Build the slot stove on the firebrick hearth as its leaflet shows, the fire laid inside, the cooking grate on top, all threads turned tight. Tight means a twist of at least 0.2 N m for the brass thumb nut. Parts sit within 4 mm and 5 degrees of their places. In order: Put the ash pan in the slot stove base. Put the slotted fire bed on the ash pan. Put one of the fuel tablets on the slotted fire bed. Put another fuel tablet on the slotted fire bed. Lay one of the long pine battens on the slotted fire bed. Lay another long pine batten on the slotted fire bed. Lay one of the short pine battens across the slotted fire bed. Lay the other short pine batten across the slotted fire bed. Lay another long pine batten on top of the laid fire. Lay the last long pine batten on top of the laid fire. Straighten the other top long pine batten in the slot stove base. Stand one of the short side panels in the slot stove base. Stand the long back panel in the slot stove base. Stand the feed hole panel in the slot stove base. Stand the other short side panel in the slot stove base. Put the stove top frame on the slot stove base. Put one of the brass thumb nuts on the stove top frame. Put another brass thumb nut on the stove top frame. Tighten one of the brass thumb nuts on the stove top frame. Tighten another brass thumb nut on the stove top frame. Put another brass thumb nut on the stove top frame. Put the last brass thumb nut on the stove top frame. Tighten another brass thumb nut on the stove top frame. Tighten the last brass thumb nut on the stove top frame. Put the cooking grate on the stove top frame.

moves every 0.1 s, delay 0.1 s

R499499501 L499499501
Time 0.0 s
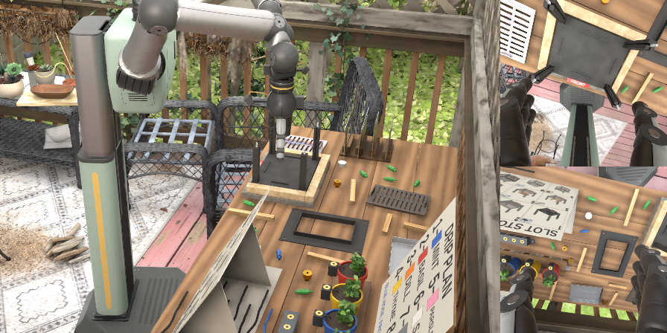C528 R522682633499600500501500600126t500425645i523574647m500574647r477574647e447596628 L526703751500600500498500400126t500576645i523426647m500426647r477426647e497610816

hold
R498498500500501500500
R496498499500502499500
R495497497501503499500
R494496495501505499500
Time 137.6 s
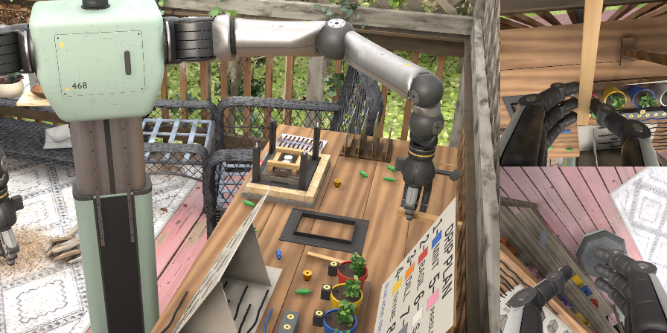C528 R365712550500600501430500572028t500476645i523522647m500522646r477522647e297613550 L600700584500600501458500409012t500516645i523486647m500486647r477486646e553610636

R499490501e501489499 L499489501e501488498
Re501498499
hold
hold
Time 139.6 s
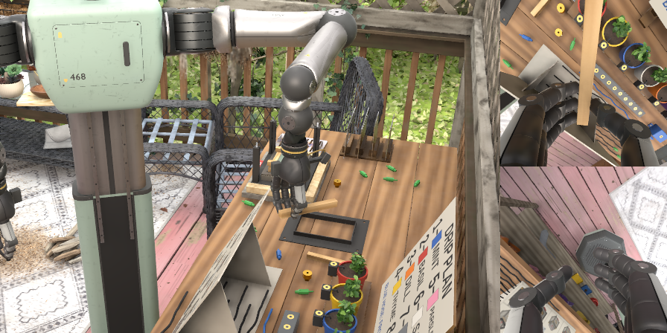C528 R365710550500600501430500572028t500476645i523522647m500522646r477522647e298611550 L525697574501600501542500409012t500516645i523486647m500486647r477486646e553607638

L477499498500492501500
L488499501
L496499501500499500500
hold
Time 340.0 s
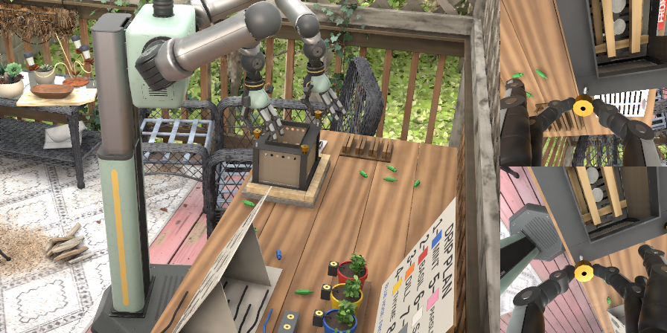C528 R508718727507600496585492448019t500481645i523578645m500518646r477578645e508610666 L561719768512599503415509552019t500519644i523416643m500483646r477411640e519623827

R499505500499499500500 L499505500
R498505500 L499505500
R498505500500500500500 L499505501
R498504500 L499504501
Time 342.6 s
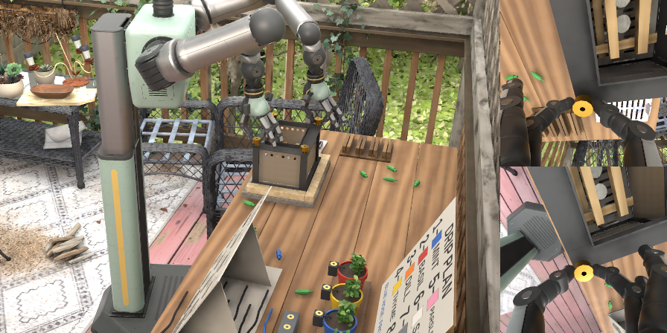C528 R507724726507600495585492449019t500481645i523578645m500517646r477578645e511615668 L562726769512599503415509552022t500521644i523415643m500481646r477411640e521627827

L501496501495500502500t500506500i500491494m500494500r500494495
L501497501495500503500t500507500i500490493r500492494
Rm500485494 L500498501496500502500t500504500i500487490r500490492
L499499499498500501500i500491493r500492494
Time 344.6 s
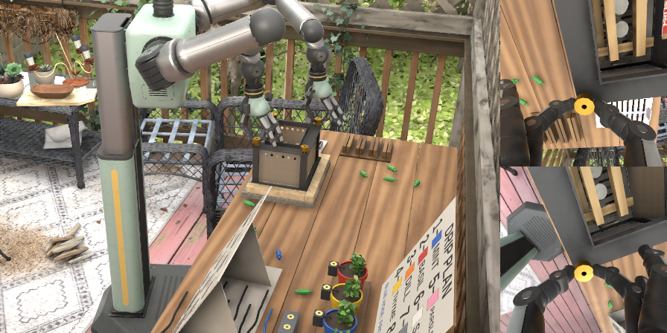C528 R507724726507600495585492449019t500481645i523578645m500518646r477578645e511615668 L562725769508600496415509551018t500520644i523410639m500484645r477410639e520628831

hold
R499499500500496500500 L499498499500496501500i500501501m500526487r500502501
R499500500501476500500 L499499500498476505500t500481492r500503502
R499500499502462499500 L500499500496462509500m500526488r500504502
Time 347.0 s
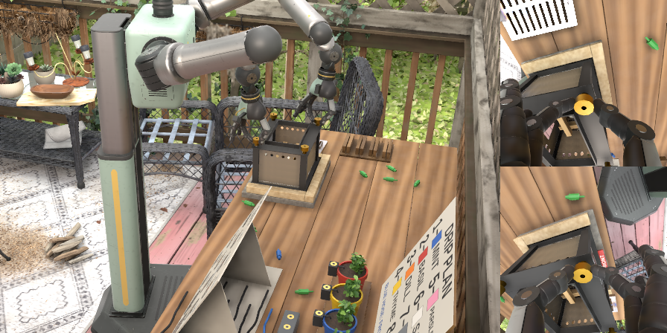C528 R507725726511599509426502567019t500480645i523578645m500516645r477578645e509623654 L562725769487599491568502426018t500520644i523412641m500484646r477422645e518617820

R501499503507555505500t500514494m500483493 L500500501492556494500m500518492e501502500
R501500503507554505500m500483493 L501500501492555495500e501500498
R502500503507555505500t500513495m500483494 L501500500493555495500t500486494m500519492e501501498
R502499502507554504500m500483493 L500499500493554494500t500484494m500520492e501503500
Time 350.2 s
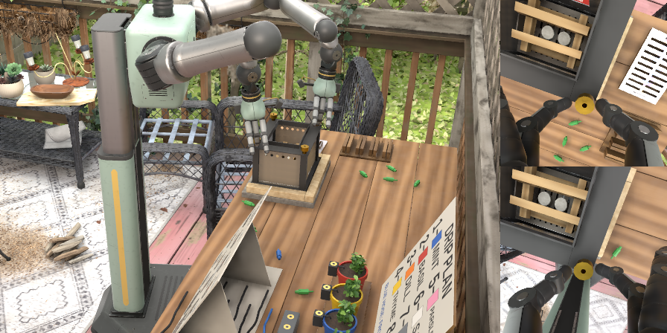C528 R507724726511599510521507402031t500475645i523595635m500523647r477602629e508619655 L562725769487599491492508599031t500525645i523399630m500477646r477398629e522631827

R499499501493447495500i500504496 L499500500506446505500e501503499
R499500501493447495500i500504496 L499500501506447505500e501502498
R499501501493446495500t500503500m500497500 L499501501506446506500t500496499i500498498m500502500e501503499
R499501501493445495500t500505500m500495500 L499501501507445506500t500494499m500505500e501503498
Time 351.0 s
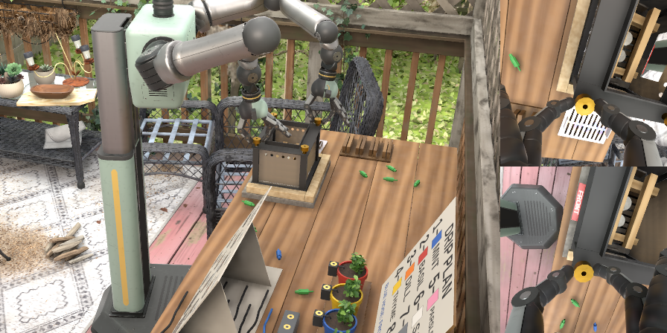C528 R507724726512599510599488508024t500478645i523599633m500520647r477603629e507617656 L562725769487599491401488505023t500522645i523400632m500481646r477398629e522633828

Rt500522490i500496503m500467483r500494505 L499499500500500500500t500479491i500504503m500528486r500506505
R499499500501508501500t500521491i500495504m500469484r500494505 L499499500499508499500i500506504m500526487r500506505
R499499499504529503500i500494504m500470485r500494505 L499498499497528497500t500480492i500505504m500524489r500506505e499491494
R499499499506547504500t500519492i500494504m500472486r500493505 L499498499495545495500t500487495i500503502m500516494r500506505
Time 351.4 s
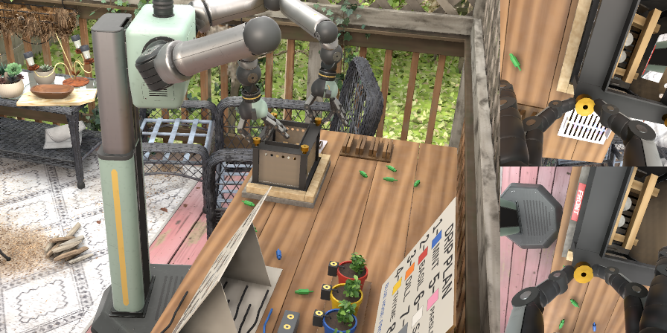C528 R507725726512599510599489498019t500480644i523594636m500517646r477596634e507618656 L562726769488599491402489515019t500520644i523409638m500484645r477403634e522631827

R498499499507554505500t500518493m500473487r500493505 L499498499494551495500i500501501r500507505
R498499500507553505500i500494504m500474488r500493504e500503497 L499498500493552495500t500485495m500520492r500507504e498487493
R498499500507553505500i500494504r500493504 L499499500493552495500t500483494i500502501m500523490r500506504
R497499500507555505500e501502499 L499499499493553494500t500482493i500501501m500525488r500506504
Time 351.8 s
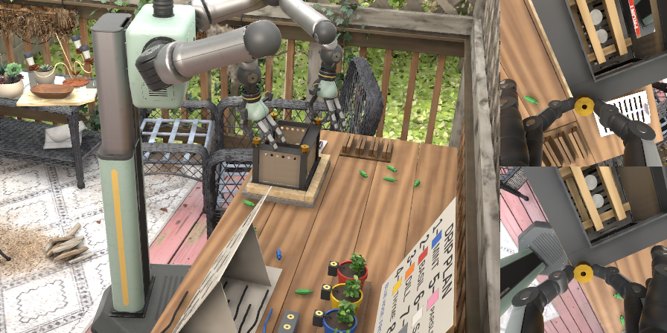C528 R508725726512599510575498434019t500480644i523589640m500517646r477589640e508619655 L562726769487599491432498573019t500520644i523410640m500483646r477411639e521627825

R497499500507555505500t500517493i500498501m500476489r500494503 L499499499493553494500r500507504
R498499500508555505500m500476490r500495503 L499499499493553494500t500485494i500502501m500523489r500503502
R498499501508555505500t500516494m500477491r500495502e500503497 L498498499493553494500t500486495i500501501m500522490e499496496
R497499501508554505500i500499500m500478491 L498498499493552495500t500487495m500521490r500501500e501502499
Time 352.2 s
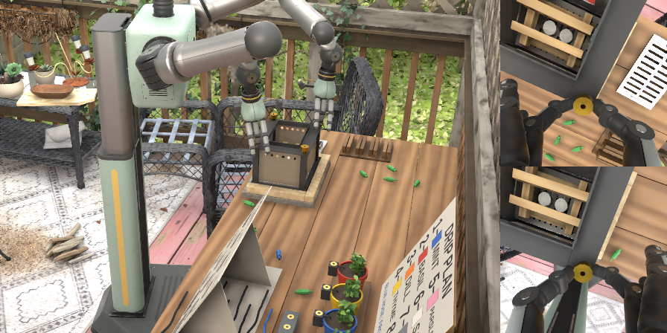C528 R507725726513599510492511401019t500480645i523584643m500516645r477582644e508620655 L562726769488599491514510599018t500518644i523413641m500482646r477417643e519621823

R497499502508554505500 L498499499493552495500t500487496i500501501r500499499e501503500
R498499502508554505500i500498501m500479492r500498501 L498499500493551495500t500488496i500500499r500500499
R498499502508555505500t500515494i500497502m500480492 L498499500493553495500i500499499r500502501e501502499
R498499502508555505500i500496502m500481493 L498499500493553495500
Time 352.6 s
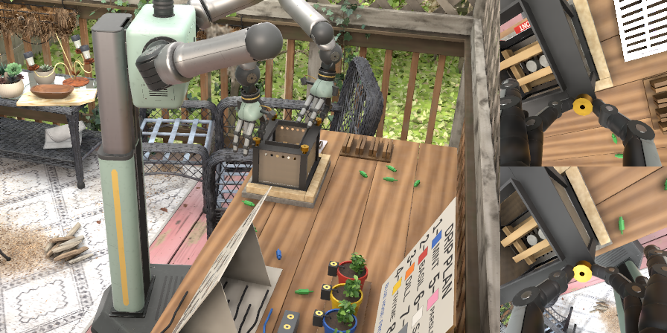C528 R507725726513599509430515431019t500480645i523583643m500516645r477579645e509621655 L562725769488599491573515567018t500518644i523413641m500482646r477417643e519621823

R499499502507554505500t500515494i500498501m500482493e500502499 L498499500493552495500m500521491r500504502e502502499
R499499502508555505500 L498499501493553495500e502505500
R499499502507554504500i500499500m500483494 L498499501493552496500
R499499501507555505500t500514494 L498499501493552495500e501502498
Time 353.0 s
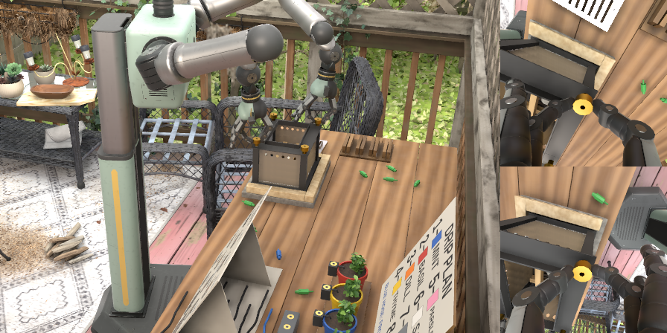C528 R507725726512599509402510517019t500480645i523580645m500516645r477577645e509622655 L562725769488599491598510483018t500519644i523416643m500482646r477421645e519621823

R499499501507554505500 L498499501493552495500t500489496m500520491r500502500e501504500
R499499501507554505500i500499500 L499499501493552495500e502504498
R499499501507554504500 L499499501494552495500t500489496m500519492r500501500e502503497
R499499501507554504500 L499499501494552494500t500488496e501502498
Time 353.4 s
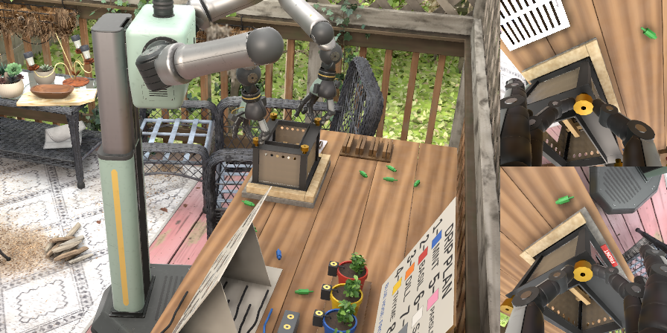C528 R507725726511599509437500577019t500480644i523579645m500517646r477577645e509623654 L562726769487599490565501424019t500519644i523416643m500483646r477423645e519621823

R499499502507554505500 L500499501493551495500e501502498
R499499502507555505500 L500499501493552495500e501501498
R499499502507554505500 L500499500493552495500e501501498
R499499501508554505500t500512496 L500499500493552494500
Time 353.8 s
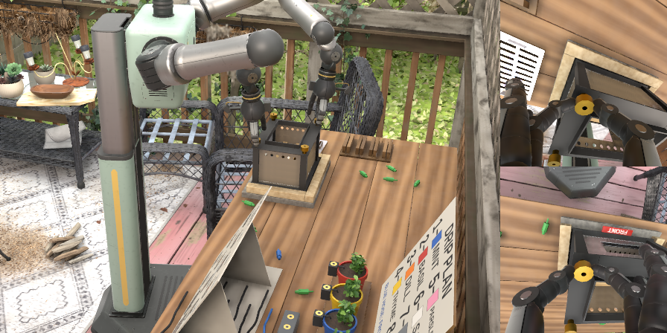C528 R507725726512599509523489597019t500481644i523578645m500517647r477577645e510625654 L562726769487599491484489402019t500520645i523416643m500484645r477422645e520621823

R499499501508555505500e499503496 L500499500493553495500m500517493e498495494
R500499501506546504500t500507498m500489496 L499499500494544496500t500491497i500497498m500510497
R500498502504526502500t500501500m500498499 L499498500496525498500t500498500i500499500m500502500
R499497502501499499500t500499500m500500499 L499497500499499500500t500500499m500499501
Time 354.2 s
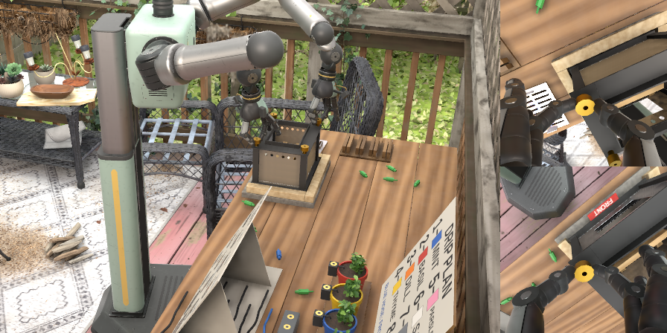C528 R507725726511599509579486560019t500481644i523578645m500518647r477577645e510626653 L562726769487599491428485433019t500521645i523416643m500484645r477422645e519619821

R499497501497471497500t500499500m500501500 L499497500503471503500t500501500m500499500
R499498501494453495500e499496502 L499498501506453505500
R499498501493447494500t500500499m500501500 L498499501507447505500t500501499i500501501m500500499
R499499501493445494500t500498499m500503499 L498499501507445505500t500503499i500497498m500498499r500495498
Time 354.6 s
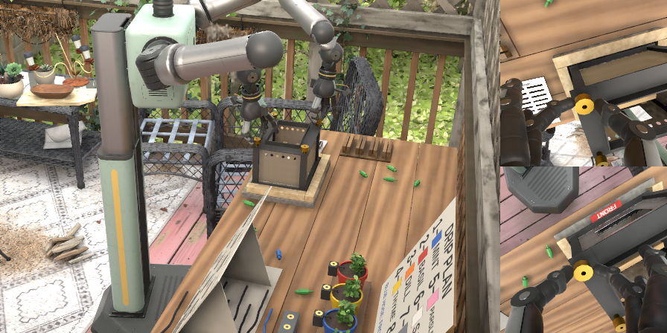C528 R507724726512599510547486587024t500478645i523578645m500520647r477577645e509624654 L562725769487599491462487409024t500523646i523415643m500481646r477422645e520623824

R499499501493445495500t500498499e499497501 L498499501507445506500m500497500
R499500500493446495500t500498500m500502500 L498499500506446506500i500496498r500495498
R499500500493446495500t500498500 L498499500507446505500t500501500i500490494m500498501r500488493
R498500500493447495500t500499500 L498500500507447505500i500486490m500498501r500486492
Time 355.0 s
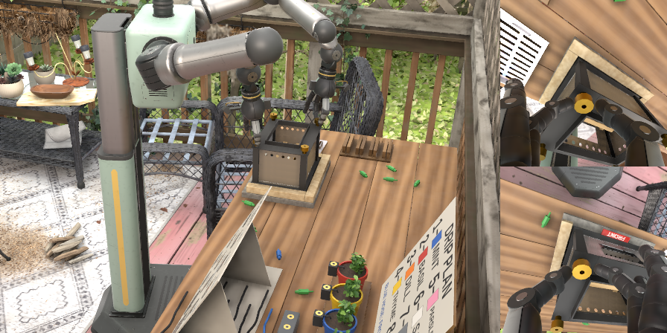C528 R507724726512599510477493597029t500476644i523578645m500522646r477577645e509623654 L562725769487599490533495406028t500525645i523415643m500479646r477418643e521628827

R498499500493447494500i500512494m500501500r500512494e500496502 L498500500507448505500r500487491e502506499
R498499499493445494500t500500501i500517491r500516491 L499499500507446506500i500495496r500489492e501501497
R498499500493447495500i500516490r500516491 L498499499507446505500i500496496r500495496e501500496
R498500500493446495500i500512491r500513491 L498499499507445505500i500495496r500493494e501502498
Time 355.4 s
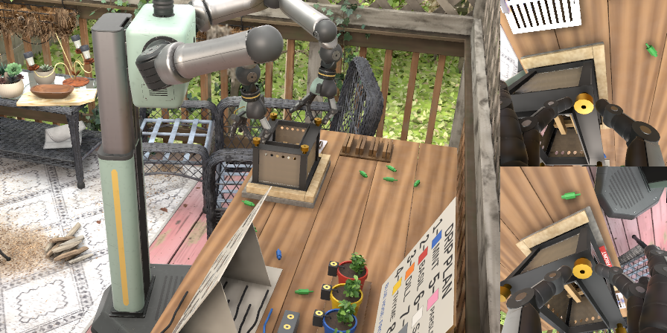C528 R507724726512599510414506551030t500475644i523587641m500523647r477586641e509622654 L562725769488599491590507458030t500525645i523403634m500477646r477404635e522631828

R499499500493445494500i500505496r500511492 L499499500506446505500r500496496e500500499
R499499499493447494500i500505496r500505495 L499500501506447506500i500496497
R499499499493446495500r500504496 L499499500507446506500e501501496
R499499500493445495500i500504497r500503497 L499499500507445506500r500499499e501498495
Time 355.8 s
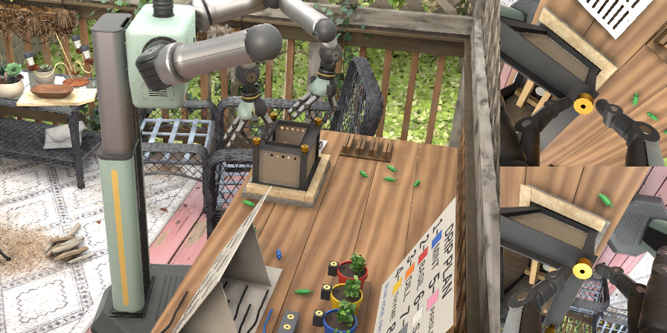C528 R507724726513599510405515472031t500475645i523596635m500523647r477599632e508621654 L562725769488599490592515537030t500525645i523398630m500477646r477399630e522631828

R499500500493446495500i500504497 L499499499507446505500e500497497
R499500500493447494500i500504496 L499500500507447505500
R500499500493446494500i500504496e499497500 L499499500507446505500e500503497
R500499500493447495500 L499499501506447505500e500498497
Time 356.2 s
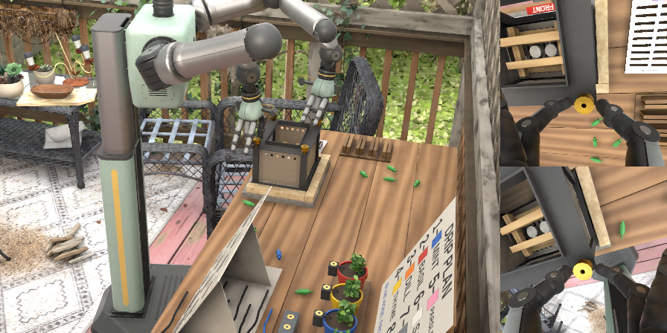C528 R507724726513599510466514407031t500475645i523599632m500523647r477602629e508620654 L562725769488599491525512596030t500525645i523398630m500477646r477398629e522631827

R499499500493445495500 L499498500506446505500e500498498
R499499500493445495500 L499499500506445506500e501502498
R499499501493447495500 L499500500507447506500e501503498
R499500501493447495500 L499500501507446506500e501500496
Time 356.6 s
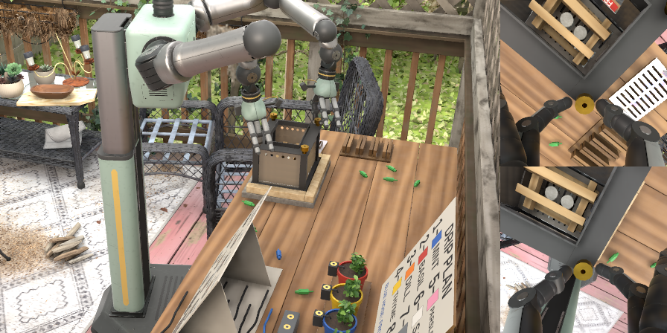C528 R507724726512599510546504411031t500475645i523599633m500523647r477602629e507619655 L562725769488599491446501584030t500525645i523398630m500477646r477398629e522631827

R500500501493447495500 L499500501507446505500
R499501501493446494500t500503500m500497500 L499500501507446505500t500498500m500502500e501504499
R499501500493445495500t500505500m500495500 L499502501507446505500t500496500m500505500e501503498
R499501500494453496500 L499500500505454504500t500496500
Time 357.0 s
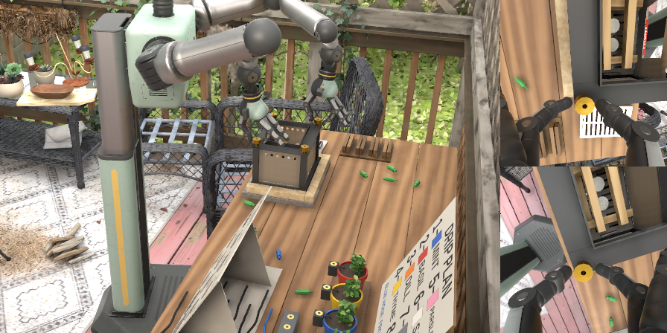C528 R507725726512599510595491471028t500476645i523599633m500522647r477602629e508618656 L562725769488599491402489519029t500525645i523398630m500478646r477398629e522632827

R499500500497475498500t500502499m500497499 L498500500503475503500t500496500m500504500
Rt500509497i500502498m500486495r500497502 Lt500499500m500502499
Rt500516493i500499501m500476489r500494505 Lt500490497i500501501m500516494r500503503
Rt500520492i500495504m500472486r500494505 Lt500481492i500504504m500529486r500506505
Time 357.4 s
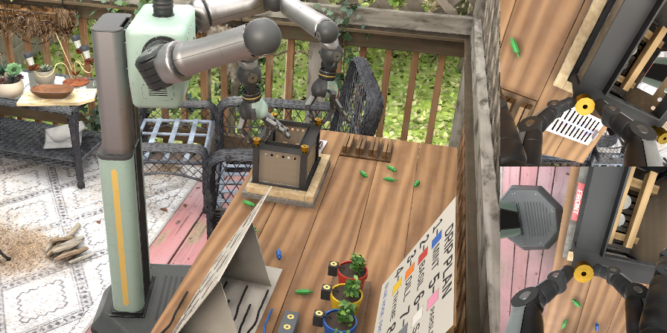C528 R507725726511599510599488504022t500479645i523599633m500519646r477601630e508618656 L562725769487599491402486486024t500522645i523398630m500481647r477398629e522633827

R499499500501508500500i500494504m500473487r500494505 L499499500499508499500t500476489i500507506m500534482r500506505
R498499500504529502500i500494504r500494505e500500499 L499499500496529497500t500478490i500508506m500531484r500506505e498492495
R498499500506547504500i500494504m500474488r500493505 L499499500493546495500t500478491i500507505m500530485r500506505
R499499500506553505500t500520492i500493504m500471486r500493504 L499498500493553494500t500479492i500506505m500529486r500507505
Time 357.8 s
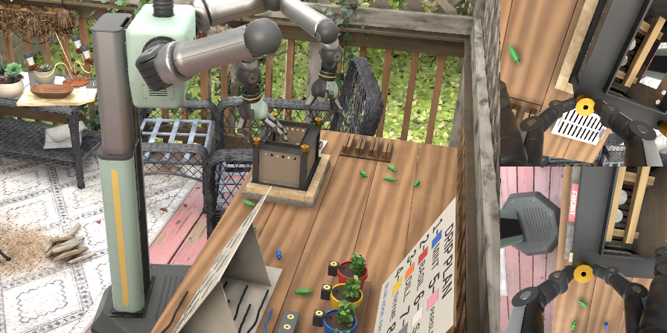C528 R507725726512599510598490485019t500481644i523592638m500517645r477594636e508618656 L562726769487599491401488506019t500521644i523404635m500484645r477403634e522632827

R499499500507554505500t500519492i500493504m500472486r500493504 L499499500493554495500t500480492i500507504m500528486r500507505e498488492
R498499500507554505500i500494503m500473487r500493504e500502498 L499499499493553495500t500481492i500507504m500528486
R498499500507554505500t500518492i500494503m500474488r500493504 L499499499493553495500t500483493i500506504m500526487r500505503
R498499501507554505500i500494503r500493504 L499499500493554494500t500484494i500507504m500525488
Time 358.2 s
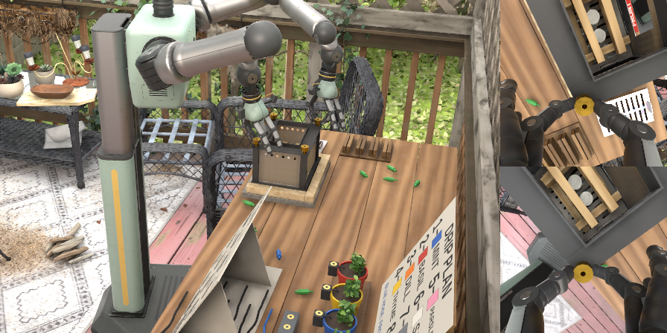C528 R507725726512599510547503412018t500480644i523584642m500516645r477585641e508620655 L562726769487599491443500582018t500520644i523414641m500484646r477411640e521625824

R497499501507553505500i500495503m500475489r500494503e501504498 L499499500492553494500t500485494
R497499501507553506500 L498499500492554495500t500485495i500502501m500524489r500503502e499494494
R498499501507554506500 L498498500493555495500t500486495i500501500r500503502e500499496
R498499501507554505500 L498498500493554495500i500501500m500524489e501503498
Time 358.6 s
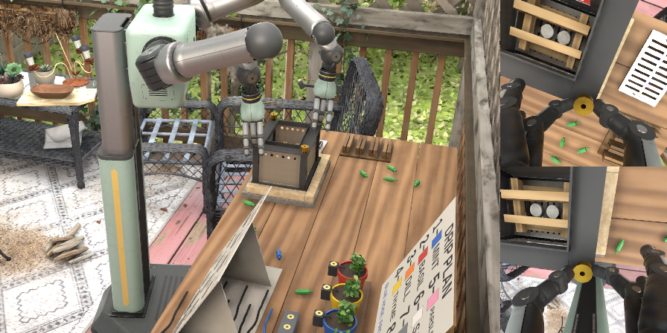C528 R507725726512599509479511403019t500480644i523579645m500516645r477579645e509621655 L562726769486599491511511599018t500519644i523419644m500483646r477414642e520622823

R498498501507554504500 L498499500492553495500t500488496m500523489r500501500
R498498502507554505500e500503497 L498499500492553495500t500489496i500503501m500522490r500499499e501501498
R498499502508554505500t500519492i500501499r500499500 L498499500493554495500i500503501m500521490r500500499e502504499
R498499502508555504500 L498499500493554495500t500490497r500502501
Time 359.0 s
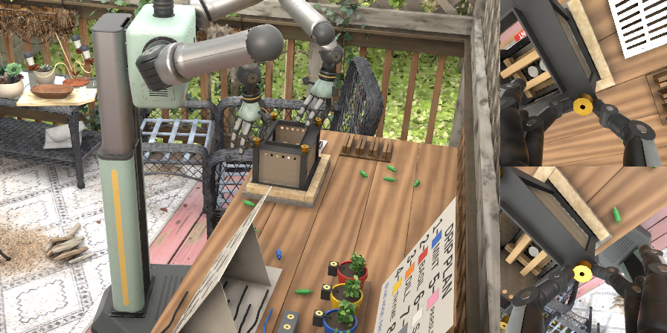C528 R507725726510599509410513459019t500480644i523578645m500516645r477578645e509622655 L562726769487599492585516551018t500519643i523421644m500483647r477416643e520622822

R498499502507555504500 L498499501492554495500r500504502e501501498
R499499502507555505500i500499500 L498499501492555495500r500504502e501505501
R499499502507554505500e499502498 L499499501492555495500
R499498501507554505500 L499499501493554495500e501501497
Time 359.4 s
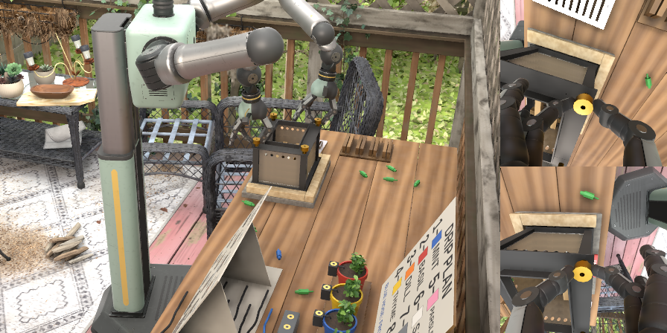C528 R507725726510599510408506538018t500480644i523578645m500516645r477577645e509624654 L562726769487599492595510472019t500519644i523422645m500483646r477420644e519621822

R499499501507555505500m500477490 L499499501493554495500e502505500
R499499502506555505500 L500499501493554495500m500520491r500502500
R499499502506554505500t500517493m500478490 L500499501493554495500e501502498
R499499501507553504500 L500499501493553494500e502505501
